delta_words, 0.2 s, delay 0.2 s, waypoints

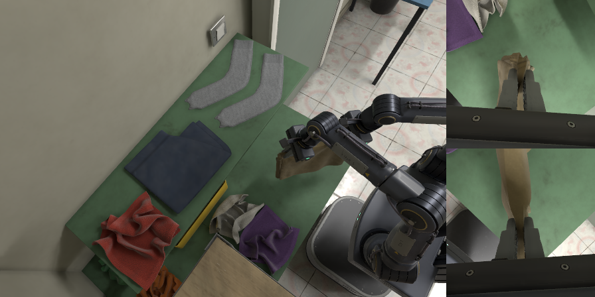R 311 962 433, -35 93 2, -23 -11 97, 8. L 129 962 389, -36 93 2, -23 -11 97, 7. Base. Camera 2070, -9 91 40, 100 10 0

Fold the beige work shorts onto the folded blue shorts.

R left 20 up 30 away 10 tipaway 6 ccw 12 tipleft 2 close 2 L left 10 up 30 near 30 tipaway 6 ccw 12 tipleft 2 close 2 B500500500
